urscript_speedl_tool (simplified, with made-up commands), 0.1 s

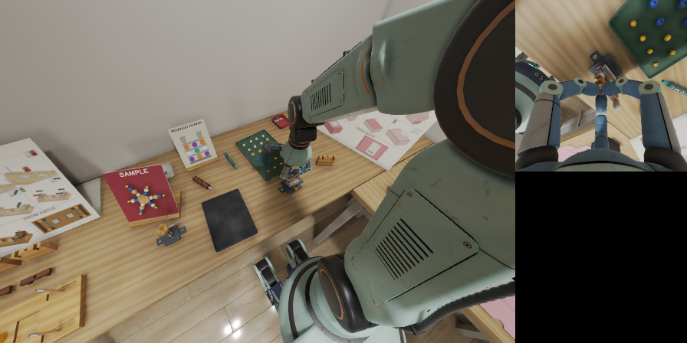R 117 497 342, 1 100 0, 63 -1 78, 7, tips 0 -12 132, 10 5 132, -10 6 132. Base. Head -28 55. Camera 605, 0 82 57, 100 0 0

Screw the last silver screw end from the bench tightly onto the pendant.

speedl(in_tool([0.003, -0.004, 0.000, 0.00, -0.03, 2.10]), a=5)
rq_move(255)
set_thumb([0.000, 0.000, 0.000])
set_index([0.000, 0.000, 0.000])
set_middle([0.000, 0.000, 0.000])
set_base([0.000, 0.000, 0.00])
set_head([0.00, 0.00])
